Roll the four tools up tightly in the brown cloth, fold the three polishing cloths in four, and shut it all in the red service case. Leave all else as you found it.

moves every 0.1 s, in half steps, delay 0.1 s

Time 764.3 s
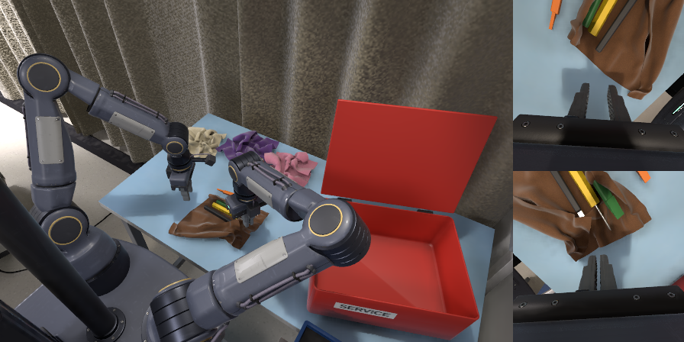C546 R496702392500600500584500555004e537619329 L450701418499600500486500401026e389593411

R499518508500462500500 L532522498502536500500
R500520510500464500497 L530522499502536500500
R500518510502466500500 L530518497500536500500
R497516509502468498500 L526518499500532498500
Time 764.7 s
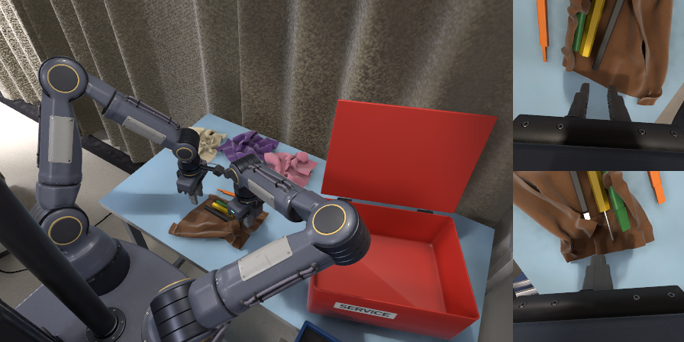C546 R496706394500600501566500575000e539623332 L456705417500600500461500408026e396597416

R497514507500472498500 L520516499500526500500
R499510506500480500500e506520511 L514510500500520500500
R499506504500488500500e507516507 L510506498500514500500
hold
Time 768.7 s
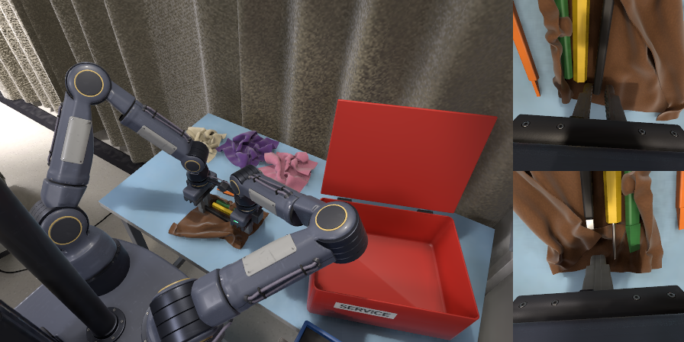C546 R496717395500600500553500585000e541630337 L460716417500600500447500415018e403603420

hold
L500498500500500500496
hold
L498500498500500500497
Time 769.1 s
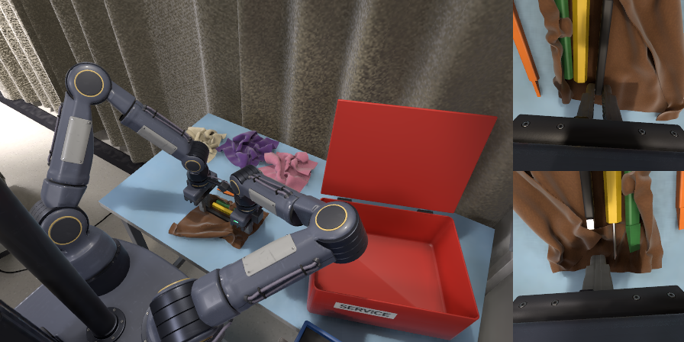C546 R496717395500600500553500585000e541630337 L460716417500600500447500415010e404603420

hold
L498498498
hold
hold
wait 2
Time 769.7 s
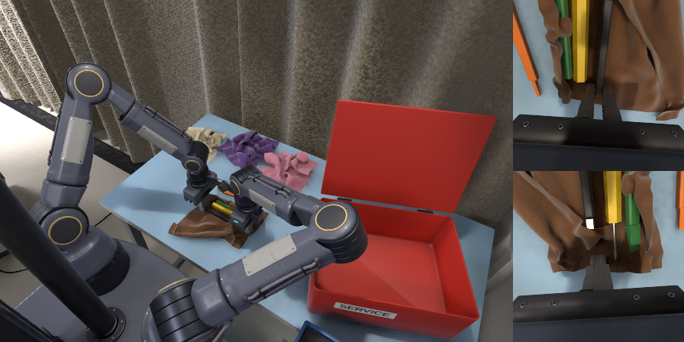C546 R496717395500600500553500585000e541630337 L460716417500600500446500416010e403603420

L496498501
L492496503
L489496506502498500500
L485494509
R500504498 L483494509
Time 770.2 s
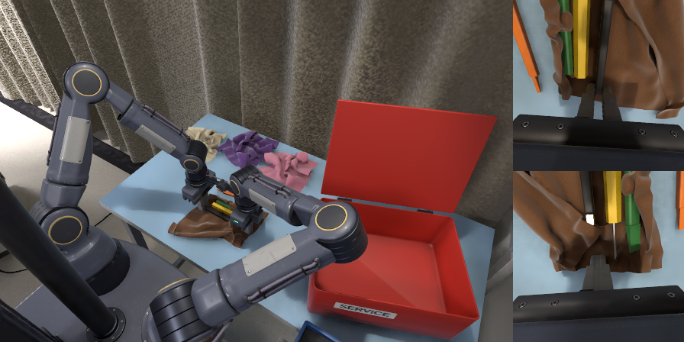C546 R496717395500600500553500585000e541630337 L458715418500600500447501415010e402602420

L482494511
L483496509
L483496509
R500502498 L483496509
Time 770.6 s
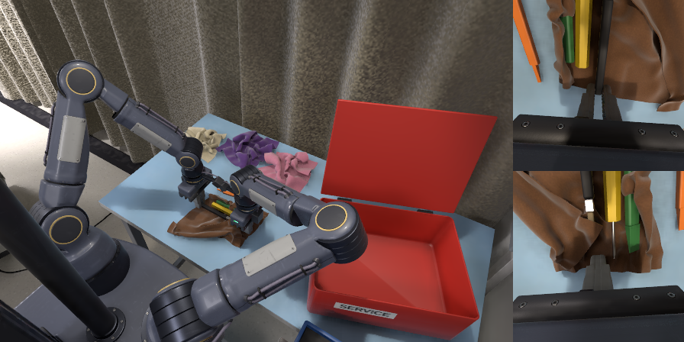C546 R496717395500600500553500585000e541630337 L455714420500600500447501415010e399601420

L483494509
L483494509
L483492509
L485492507
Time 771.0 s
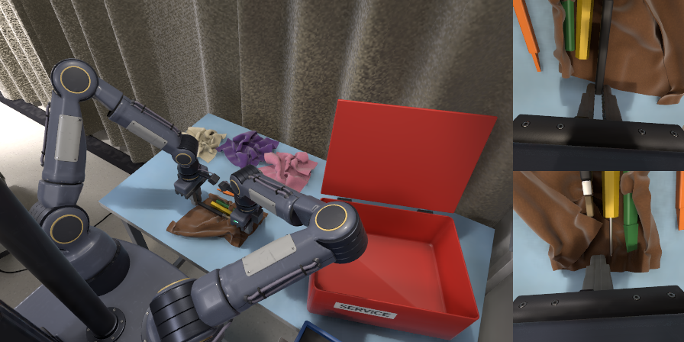C546 R496717395500600500553500585000e541630337 L452713422500600501447501415010e395600420

L485492507
L487494506
L490496504
hold
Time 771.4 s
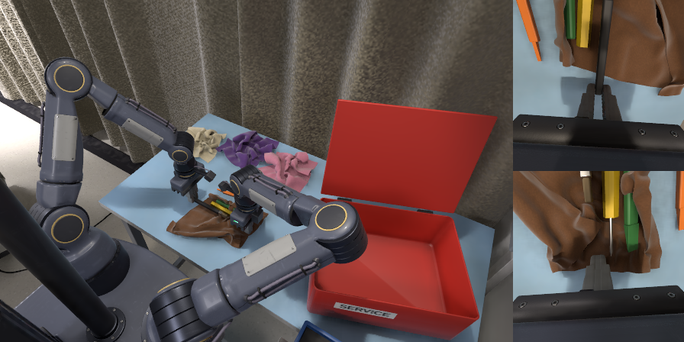C546 R496717395500600500553500585000e541630337 L449712424500600501447501415010e393599420

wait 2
L496496501
L489492506
L479486510
L472482513500502500500
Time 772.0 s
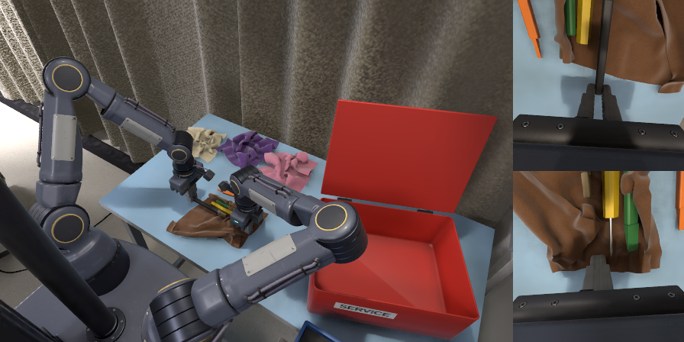C546 R496717395500600500553500585000e541630337 L448712424500600501447501415010e392599419

L467480518
L459480521
L450486525498500500500
L440492529
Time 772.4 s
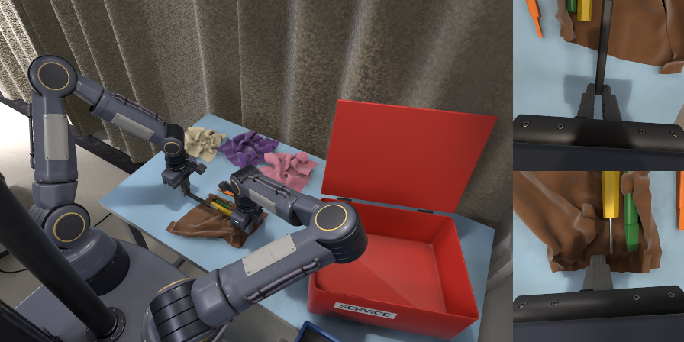C546 R496717395500600500553500585000e541630337 L441708429500600500446500416010e382596417

L433496532
L433498532
L429498533
L429500533
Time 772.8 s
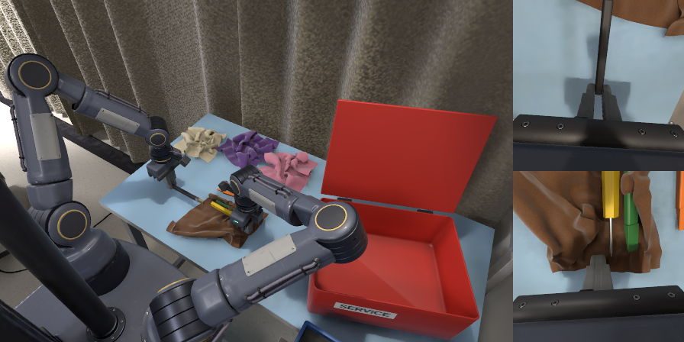C546 R496717395500600500553500585000e541630337 L429707435500600500446500416010e375595414

L429500533
L432502530
L442506526
L451514523
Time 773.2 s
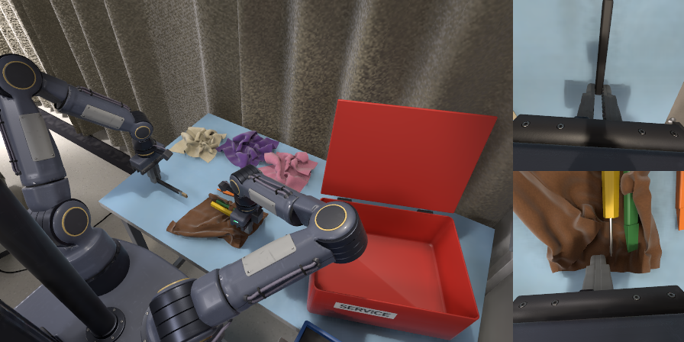C546 R496717395500600500553500585000e541630337 L413708442500600499446500416010e366594411

L461520519
L470524515
L479524510
L487522504
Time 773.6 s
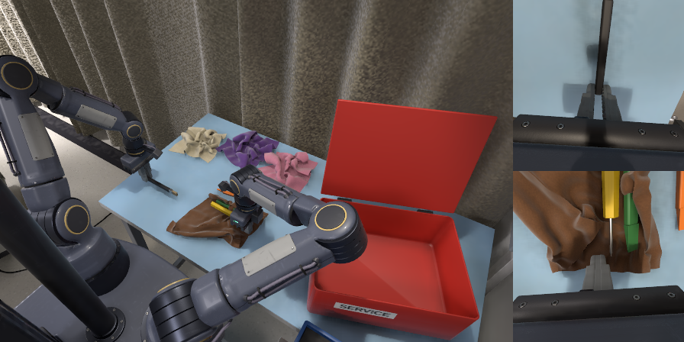C546 R496717395500600500553500585000e541630337 L406711446500600500446500416010e365595412

L494516501e496512513
L498514498
L500510498
hold
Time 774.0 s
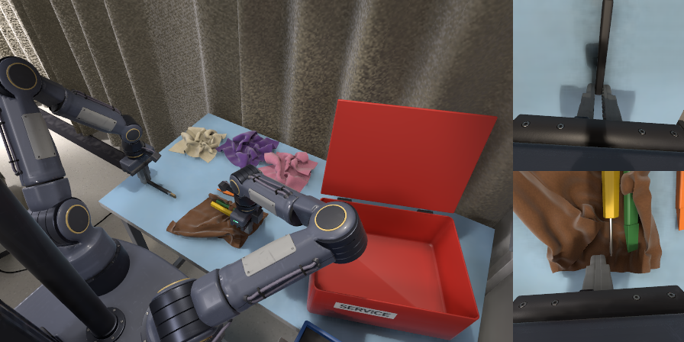C546 R496717395500600500553500585000e541631337 L404716447500600499446500416010e364597415

L500500498
L500500498
hold
hold
L500500498500500500518
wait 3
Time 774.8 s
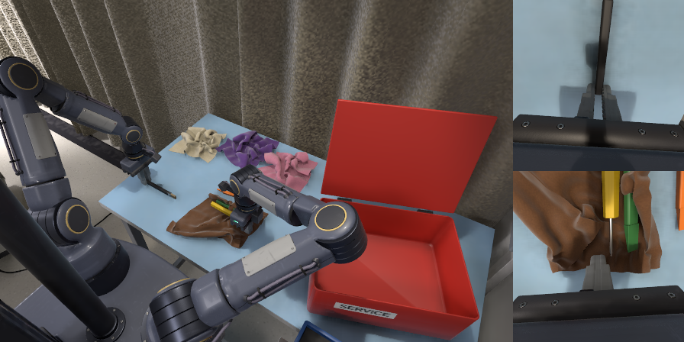C546 R496717395500600500553500585000e541631337 L404716447500600499446500416014e364598415

hold
hold
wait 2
L500494498
L502488498
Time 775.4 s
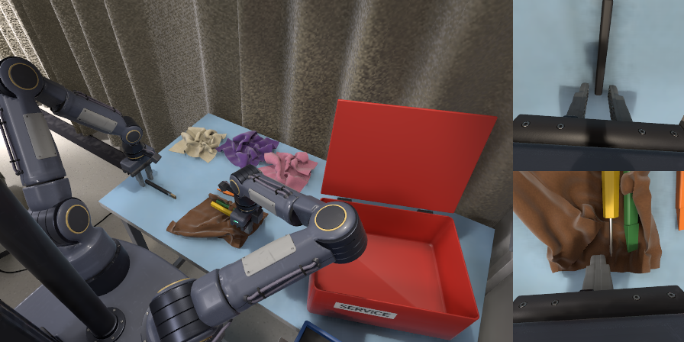C546 R496717395500600500553500585000e541631337 L404716446500600499446500416028e364598415

L502480498502500500500
L506474497
L515470491
L530472485
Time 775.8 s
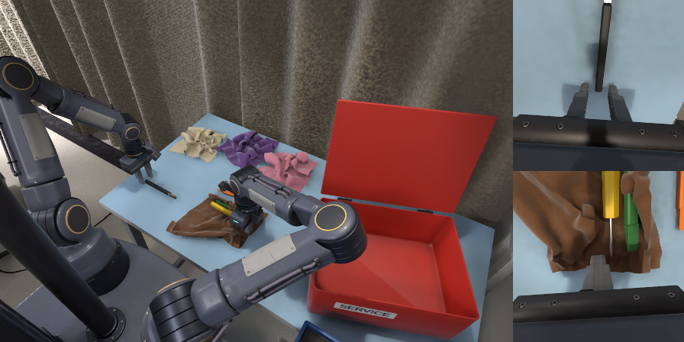C546 R496717395500600500553500585000e541631337 L406712446500600500446500416028e364595412

L550476473
L567480464
L576482460
L578484460
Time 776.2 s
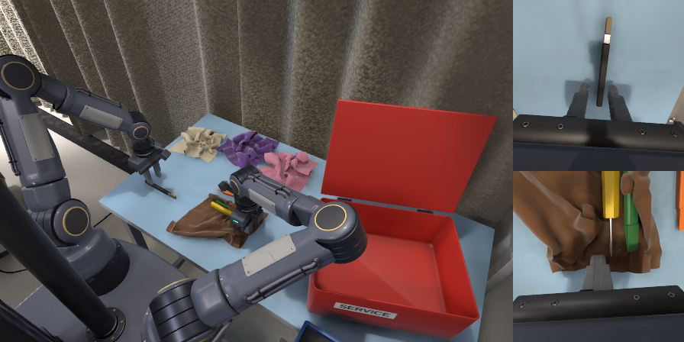C546 R496717395500600500553500585000e541631337 L418707440500600500446500416028e369594412

L582486459
L582488459
L583494461
L583498461
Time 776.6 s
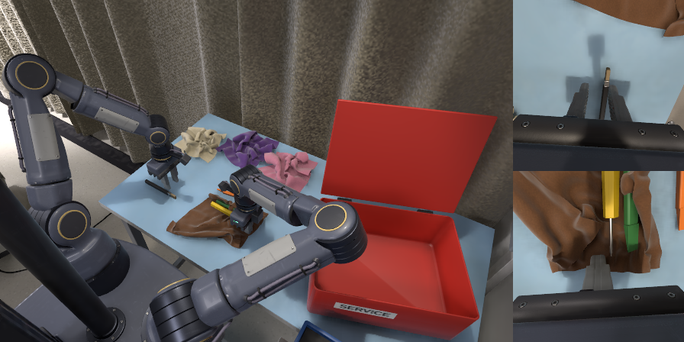C546 R496717395500600500553500585000e541630337 L435705432500600500446500416028e379595415

L583500461
L584500459
L583502461
L583502461
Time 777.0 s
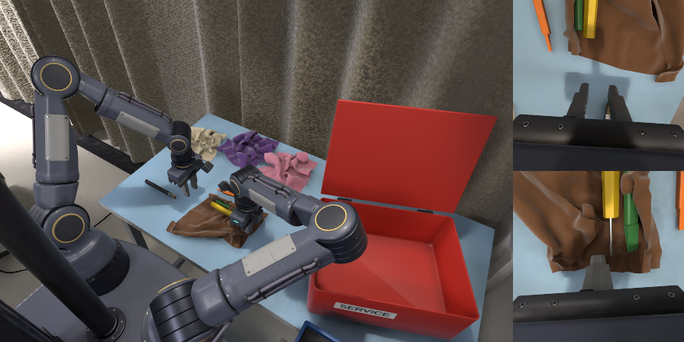C546 R496717395500600500553500585000e541630337 L453705424500600500446500416028e392598418

L573506465
L564508469
L547514478
L530518485
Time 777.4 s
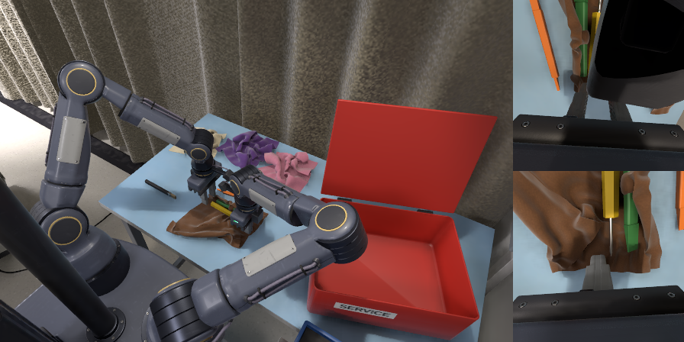C546 R496717395500600500553500585000e541630337 L466707418500600500446500416028e404601419

L515522491
L507518495
L502516498
L500512498
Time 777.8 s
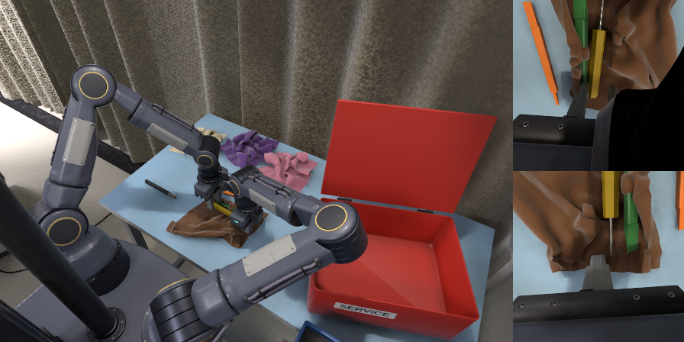C546 R496717395500600500553500585000e541630337 L469711417500600500446500416028e408603419

L498510498
L498506498
Le499506508
hold
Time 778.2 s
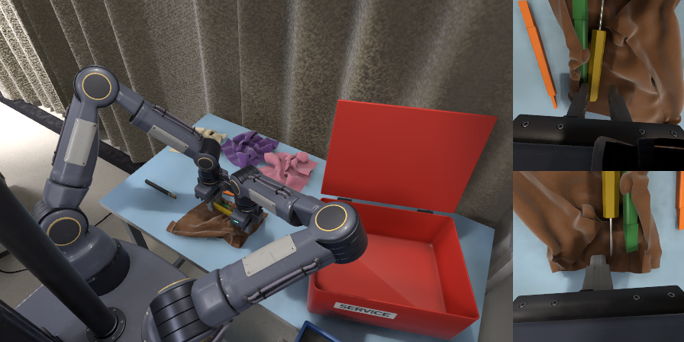C546 R496717395500600500553500585000e541630337 L469713417500600500446500416028e408604420

hold
hold
hold
L497500496
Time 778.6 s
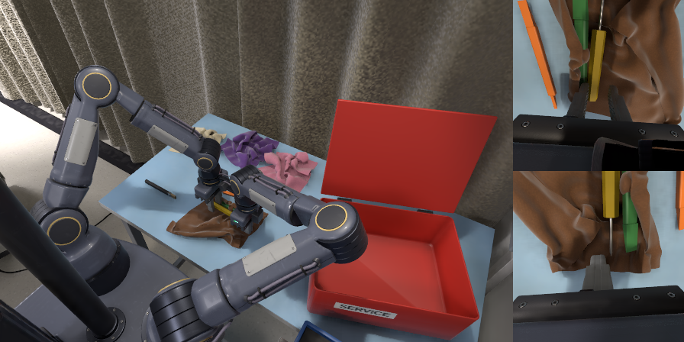C546 R496717395500600500553500585000e541630337 L469713417500600500446500416028e408604421

L495500495
L494500491
L492500491
L492502491
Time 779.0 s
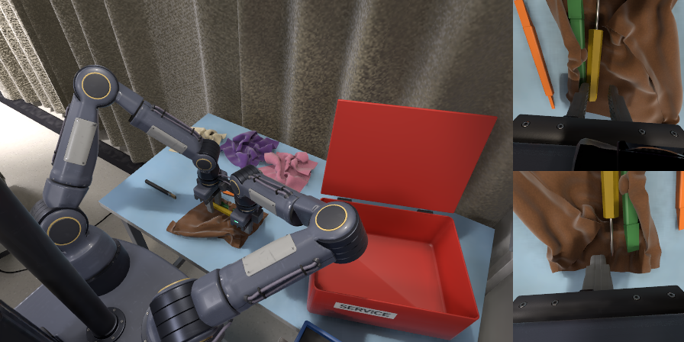C546 R496717395500600500553500585000e541630337 L468713416500600500446500416028e408604420

L495504493
L497506494
L497510496
L498510498
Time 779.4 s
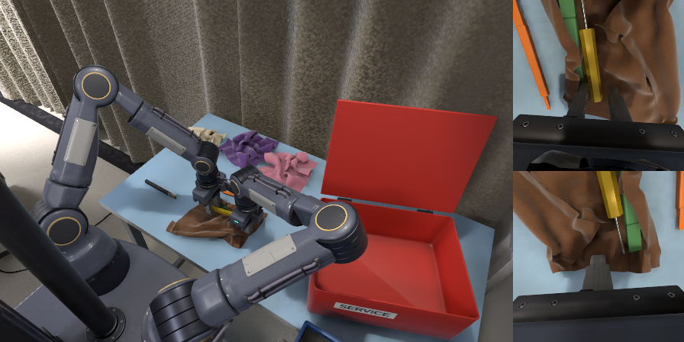C546 R496717395500600500553500585000e541630337 L467715415500600500446500416028e408604420

L498508500
hold
L498508498
L498508498
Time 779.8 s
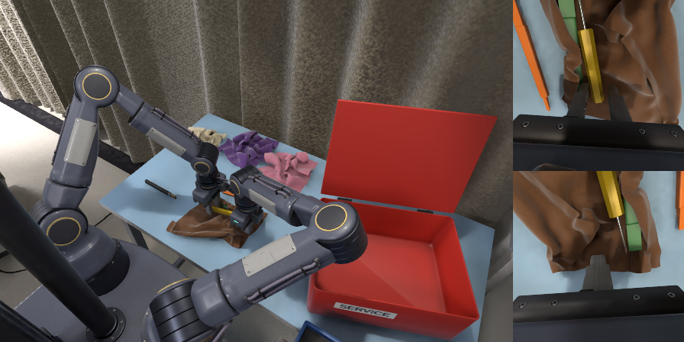C546 R496717395500600500553500585000e541630337 L467715415501600501446501416028e408604420

hold
hold
hold
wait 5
L498506498
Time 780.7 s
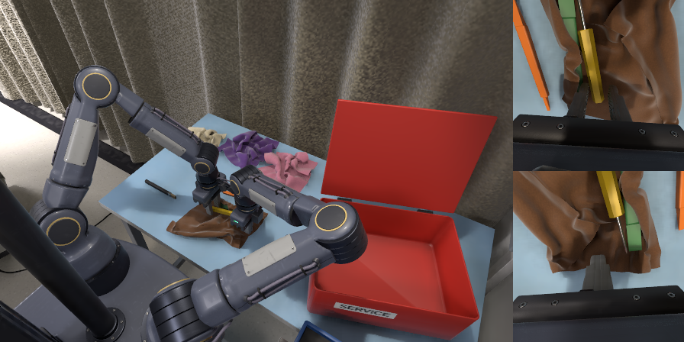C546 R496717395500600500553500585000e541630337 L467715415501600501446501416028e409604420

L496504499496498501500
L495504497
L493504495496500503500
L492504491
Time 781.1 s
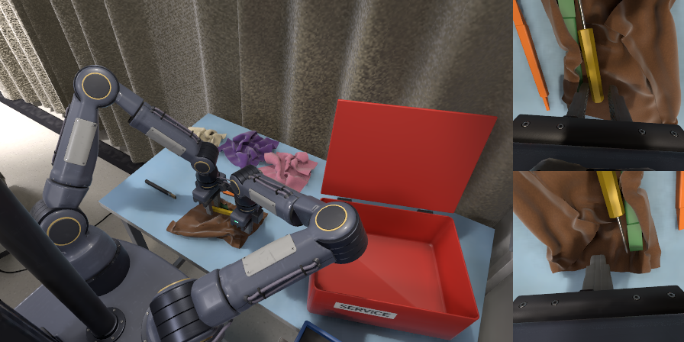C546 R496717395500600500553500585000e541630337 L467715414500600500447500415028e408604420

L492506491
L493508493
L496510499
L498510500
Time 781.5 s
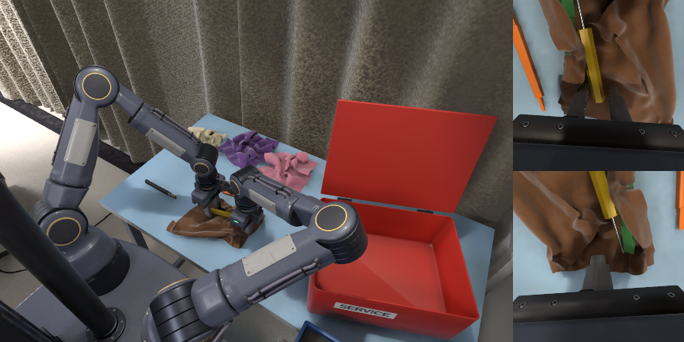C546 R496717395500600500553500585000e541630337 L466716413499600499447499415028e409605420

L498506500
L498502498
hold
hold
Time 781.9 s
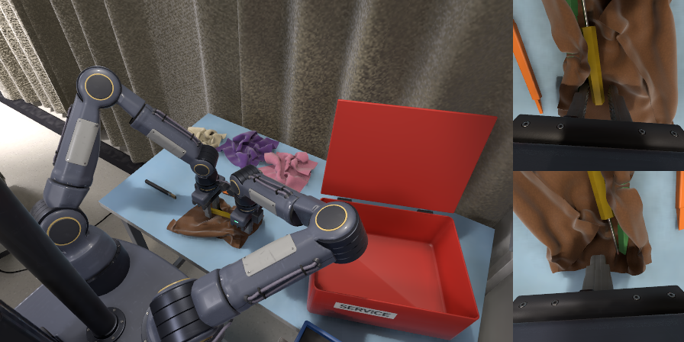C546 R496717395500600500553500585000e541630337 L466717413499600499447499415028e409605421

hold
L500500498500500500495
hold
hold
L498498500500500500495
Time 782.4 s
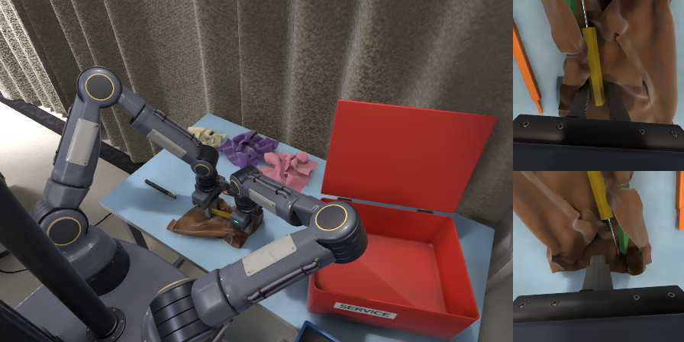C546 R496717395500600500553500585000e541630337 L466717413499600499447499415023e409605421

L498498500500500500495
L498498498500500500495
hold
L500500498500500498495
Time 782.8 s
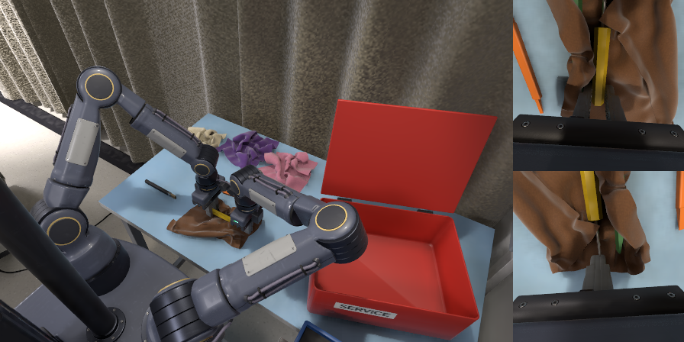C546 R496717395500600500553500585000e541630337 L466717414499600499447499415018e409605421

L500500498
hold
hold
hold
L498494498
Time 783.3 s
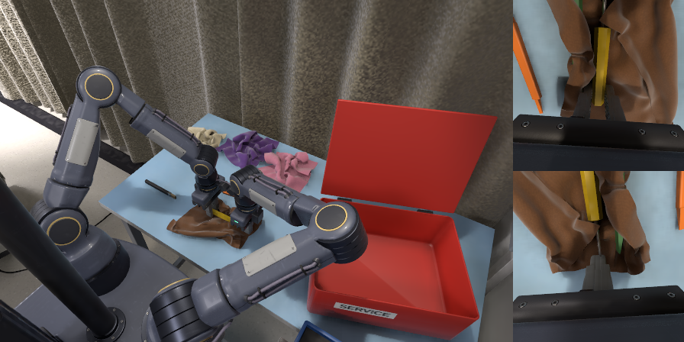C546 R496717395500600500553500585000e541630337 L466717414500600499447499415017e409605421

L498488498500502500500
L498480498
L497474496502502500500
L497470496
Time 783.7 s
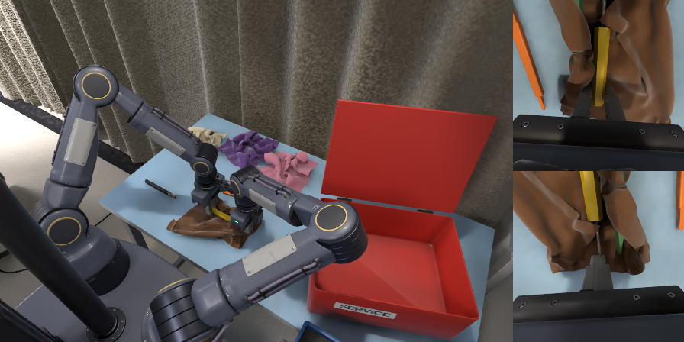C546 R496717395500600500553500585000e541630337 L466713414500600500447500415017e407603419

L497472496
L498478498500504500500
L498484500500502500505
L500490500
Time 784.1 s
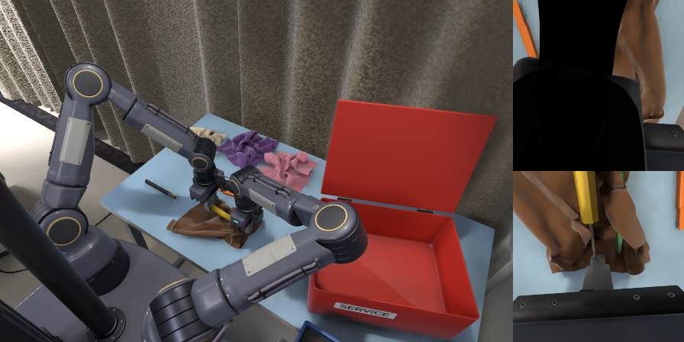C546 R496717395500600500553500585000e541630337 L466709413500600500446500416017e405601418

hold
hold
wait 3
R500500498 L492498501
R500498498 L487496506
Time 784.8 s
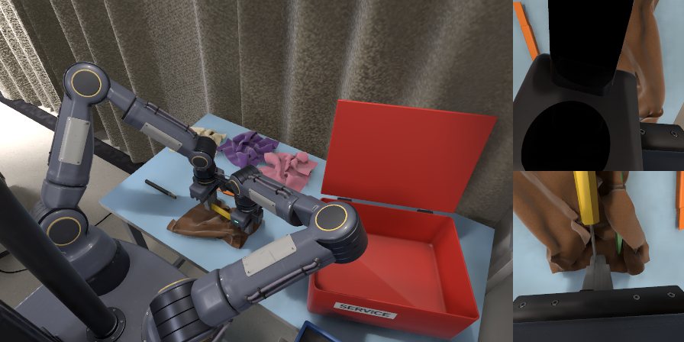C546 R496717395500600500553500585000e541630337 L466708413500600500446500416016e405601418

R500492498 L478492514
R500486498500500500507 L471488519
R500482500 L460488527
R500482502500500500509 L453492531500498500500
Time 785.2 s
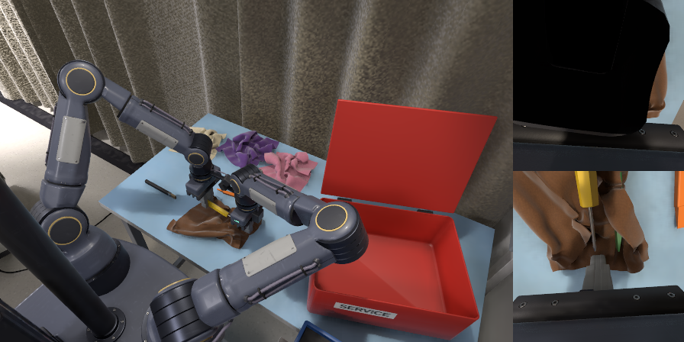C546 R496715395500600500553500585000e540629336 L461707417500600500446500416016e399599418

R501482504 L444494538
R501484508500500498505 L438496541
R502484510 L433498544
R502484510500500500504 L432500542
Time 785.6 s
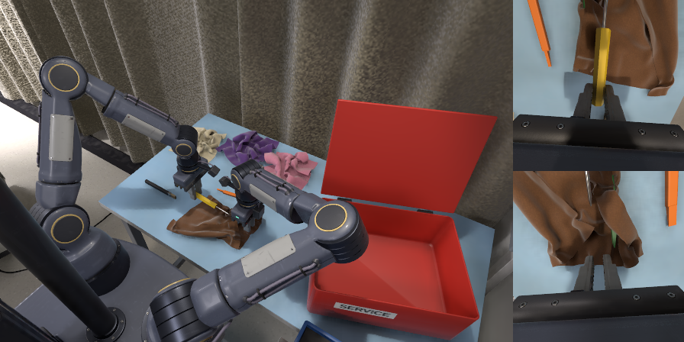C546 R497712397500600500553500585013e540627336 L450706425500600500447500415016e388597418

R503484508 L433498544
R503484508500500500505 L433498544
R502484510 L433500544
R502482510500500500504 L431500547
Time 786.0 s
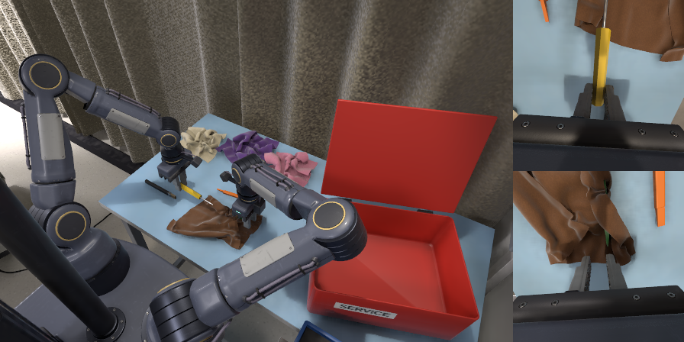C546 R498709398500600500553500585022e539626337 L436706434500600500447500415016e378596416

R502484510 L431498547
R503484508e501504504 L433498544
R502484510 L438502539
R502484510 L443508536
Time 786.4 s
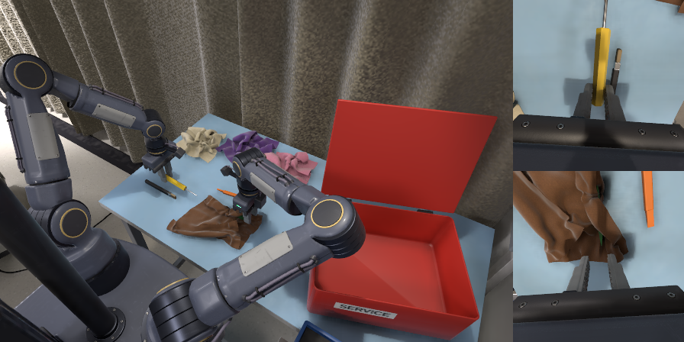C546 R498705401500600500553500584026e539626337 L422706443500600500447500415016e370595414

R498486513 L453516531
R498486513 L463524523
R496488513 L473526517
R496490511 L480526512
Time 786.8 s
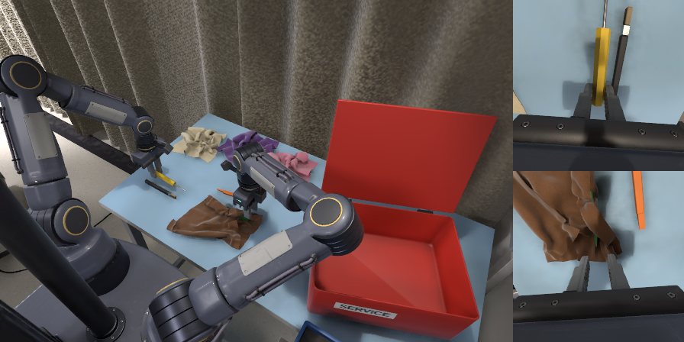C546 R498703403500600500553500585026e538626338 L414709449500600500447500415016e368597415

R497494507 L487522506
R499496504 L492518501
R500498502 L496516499
R498500502 L500514498
